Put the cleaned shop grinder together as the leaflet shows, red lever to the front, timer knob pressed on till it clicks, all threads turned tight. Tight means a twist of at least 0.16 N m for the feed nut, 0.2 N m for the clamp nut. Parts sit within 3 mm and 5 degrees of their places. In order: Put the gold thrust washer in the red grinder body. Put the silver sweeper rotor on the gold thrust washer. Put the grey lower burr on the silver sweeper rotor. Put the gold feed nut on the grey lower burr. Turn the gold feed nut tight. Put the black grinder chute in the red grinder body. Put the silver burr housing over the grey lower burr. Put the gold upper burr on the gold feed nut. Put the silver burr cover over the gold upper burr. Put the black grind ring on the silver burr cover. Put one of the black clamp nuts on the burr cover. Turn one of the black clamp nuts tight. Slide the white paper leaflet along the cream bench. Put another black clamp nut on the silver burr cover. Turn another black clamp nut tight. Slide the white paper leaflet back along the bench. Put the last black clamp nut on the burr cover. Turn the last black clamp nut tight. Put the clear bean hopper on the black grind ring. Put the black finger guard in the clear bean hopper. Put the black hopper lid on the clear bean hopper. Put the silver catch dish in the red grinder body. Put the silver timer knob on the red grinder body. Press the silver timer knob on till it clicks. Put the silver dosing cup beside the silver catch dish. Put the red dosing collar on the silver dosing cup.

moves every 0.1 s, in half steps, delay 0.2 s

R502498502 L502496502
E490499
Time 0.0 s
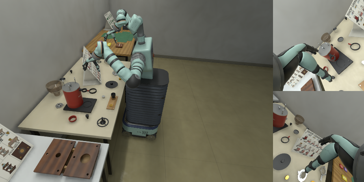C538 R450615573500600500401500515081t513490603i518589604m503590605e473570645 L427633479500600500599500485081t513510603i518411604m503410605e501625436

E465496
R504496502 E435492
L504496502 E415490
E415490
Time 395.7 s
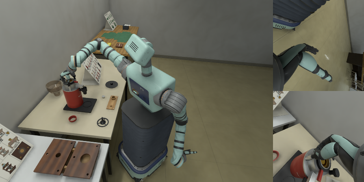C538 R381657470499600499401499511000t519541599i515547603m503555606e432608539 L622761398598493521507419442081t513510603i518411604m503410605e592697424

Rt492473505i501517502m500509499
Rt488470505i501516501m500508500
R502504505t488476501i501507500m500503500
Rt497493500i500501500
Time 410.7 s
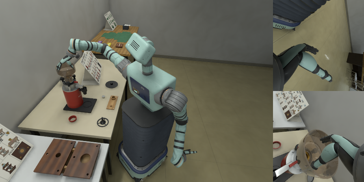C538 R380640485502600499405502469081t507491603i519599600m503603603e439622551 L622761398598493521507418442081t513510603i518411604m503410605e592696424

R504506500
R503498499
hold
hold
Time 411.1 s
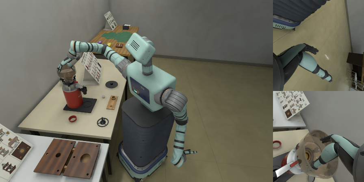C538 R380643485502600499405502469081t507492603i519600599m503603603e439624551 L622761398598493521507418442081t513510603i518411604m503410605e592696424

Rt506502501i499488505m500484502
Rt506508501i499482506m500478502
Rt505512501i499480505m500476502
Rt501513501i499488501
Rt500511500i500494499m500489500
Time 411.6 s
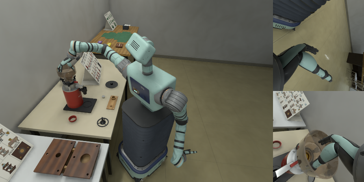C538 R380643485502600499405502469072t513498604i518582606m503584605e439624551 L623761398598493521507418442081t513510603i518411604m503410605e592696424

R502498501t500509500i500493499m500488500
Rt500508500i500491500m500488500
Rt500509500i500489500m500488500
Rt500510500i500489500m500489500
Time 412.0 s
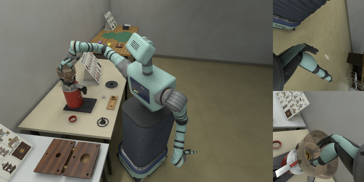C538 R380643485502600499405502469048t513510605i518571606m503569605e439624551 L623761398598493521507418442081t513510603i518411604m503410605e592696424

Ri500490500m500495500
Rt500503500m500495500
Rt500505499i500495499m500497499
Rt502520494i499486496m500491498
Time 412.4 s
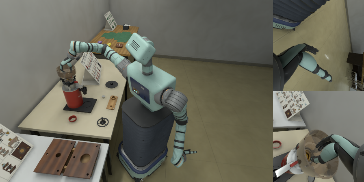C538 R380643485502600499405502469028t513519605i518559606m503560605e439624551 L623761398598493521507418442081t513510603i518411604m503410605e592696424

Rt500501500i500500499m500499500
R503494499i500503501
Rm500504501
R503490499
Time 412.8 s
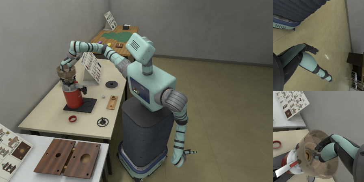C538 R380643485502600499405502469018t513525604i517555604m503556605e439624551 L623761398598493521507418442081t513510603i518411604m503410605e592696424

R503468499
R503442499
R504418500
R504402500502498501500
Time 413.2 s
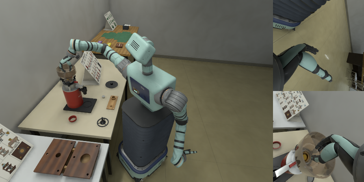C538 R380636485502600499405502469025t512521605i517558606m503558605e438621550 L622761398598493521507418442081t513510603i518411604m503410605e592696424

R503414499502496501500
R503436497500496500500
R503464499
hold
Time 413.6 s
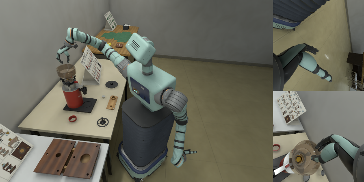C538 R380619485502600499406502467025t512521605i517558606m503558605e436613546 L623761398598493521507419442081t513510603i518411604m503410605e592696424

hold
hold
R504496500
hold
B493498500
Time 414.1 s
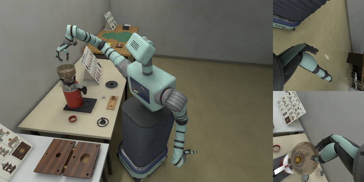C538 R380618485502600499406502467025t512521605i517558606m503558605e436612545 L623761398598493521507418442081t513510603i518411604m503410605e592696424

B481495500
B468493499
B457490499
B449488499
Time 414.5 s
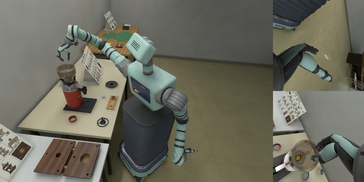C538 R385618490503600500406503467025t512521605i517558606m503558605e441613552 L627761404598493521506419442081t513510603i518411604m503410605e597696430

B443487499
B442486499
B445487499
B451488499
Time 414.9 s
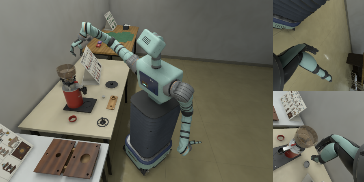C538 R402617512502600499406502467025t512521605i517558606m503558605e457613572 L643761424598493521507418443081t513510603i518411604m503410605e612696449

B459490499
B470493499
B483496499
hold
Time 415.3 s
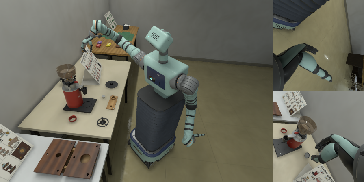C538 R414617528502600499406501467025t512521605i517558606m503558605e469612587 L655761439598494520507418443081t513510603i518411604m503410605e624696464

hold
hold
hold
hold
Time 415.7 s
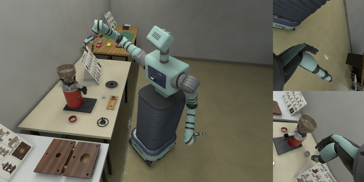C538 R413618527502600500406502467025t512521605i517558606m503558605e470612588 L655761439598493520506419442081t513510603i518411604m503410605e624696465

hold
hold
hold
hold
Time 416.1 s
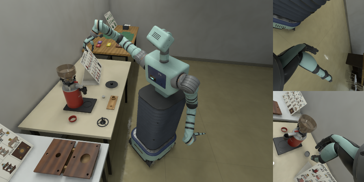C538 R414617528502600499406502467025t512521605i517558606m503558605e470612588 L655761439598493520506418442081t513510603i518411604m503410605e624696465

hold
hold
Re491512496
Re483522493
Re483524493
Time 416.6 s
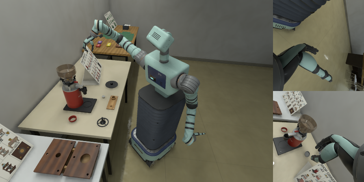C538 R414618528502600500405502467025t512521605i517558606m503558605e469614588 L655761439598493520506418442081t513510603i518411604m503410605e624696465

Re482524491
Re478528486
Re475530483
Re473532480
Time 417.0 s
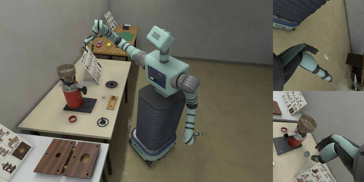C538 R414618528502600499405502467025t512521605i517558606m503558605e464619586 L655761439598493520506418442081t513510603i518411604m503410605e624696465

Re469538474
R503498499e469534474
Re476532475
hold
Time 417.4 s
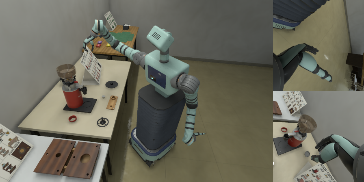C538 R414618528502600499405502467025t512521605i517558606m503558605e458627580 L655761439598493520506418442081t513510603i518411604m503410605e624697465

Re494506493
hold
hold
R503496499
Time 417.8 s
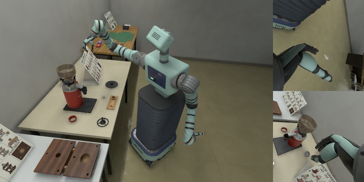C538 R414618528502600499405502467025t512521605i517558606m503558605e456630578 L655761439598493520506418442081t513510603i518411604m503410605e624696465

R505500493
R513516475500496500500e503502503
R520536456500494500500e503508503
R525552439500492500500e497520497
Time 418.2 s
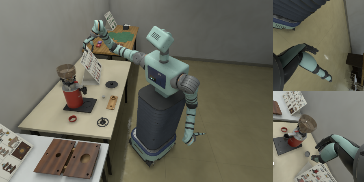C538 R414619527502600500406502467025t512521605i517558606m503558605e456630578 L655761439598493520506418442081t513510603i518411604m503410605e624696465

R528560427499490502500
R528564421499490502500
R528566421498490499500e481536468
R530564422498490499500e477544460
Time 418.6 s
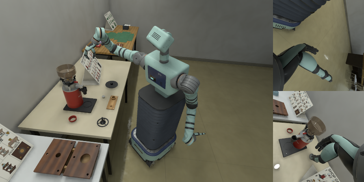C538 R419631513501600501408501461025t512521605i517558606m503558605e454635576 L655761439598493520506418442081t513510603i518411604m503410605e624696465

R530564422497490501500e478548454
R530566423497490501500e480552449
R530566423498490499500e482554445
R530566422498490499500e486556440
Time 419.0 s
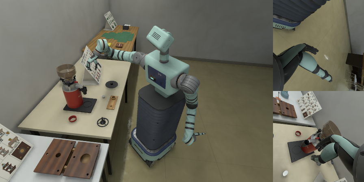C538 R425647495501600500411501455025t512521605i517558606m503558605e450645566 L655761439598493520506419442081t513510603i518411604m503410605e624696465

R530564422499490502500e490560435
R530564423499490502500e498566432
R528566423497490501500e505570431
R528566421497492501500e513568432
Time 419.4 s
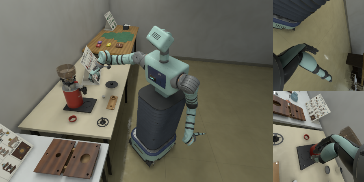C538 R431662478501600501415501448025t512521605i517558606m503558605e447657552 L655761439598493520506419442081t513510603i518411604m503410605e624696465

R530566423499492502500e519566432
R530566423499490502500
R530568423499490502500
R530566423499490502500
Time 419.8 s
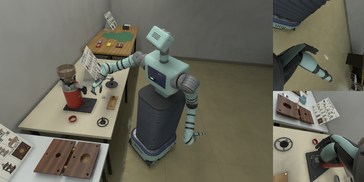C538 R437678461501600501418501442025t512521605i517558606m503558605e451671537 L655761439598493520506419442081t513510603i518411604m503410605e625696465

R529566425497490501500
R525568428497492501500
R523566438499492502500
R515560465
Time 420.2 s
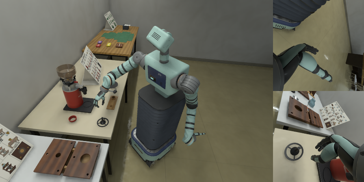C538 R443693444500600500423501436025t512521605i517558606m503558605e457680525 L655761439598493520506419442081t513510603i518411604m503410605e625696465

R505548487
R501524498
hold
R502498501
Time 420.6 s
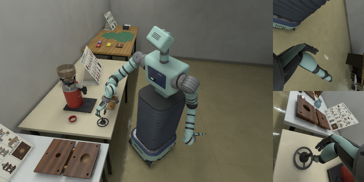C538 R446706437500600501425500434025t512521605i517558606m503558605e460683523 L655761439598493520506419442081t513510603i518411604m503410605e625696465

hold
hold
hold
R498498504
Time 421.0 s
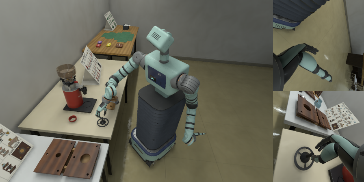C538 R446706436500600500425500434025t512521605i517558606m503558605e460683523 L655761439598493520506419442081t513510603i518411604m503410605e625696465

hold
R501498503
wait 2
R499512502
R499528502498498499500
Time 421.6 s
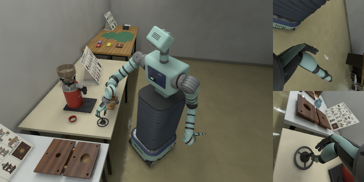C538 R445706437500600500425500434025t512521605i517558606m503558605e460683524 L655761439598493520506419442081t513510603i518411604m503410605e625696465

R501532503
R501526503500500500500
R501514503
hold
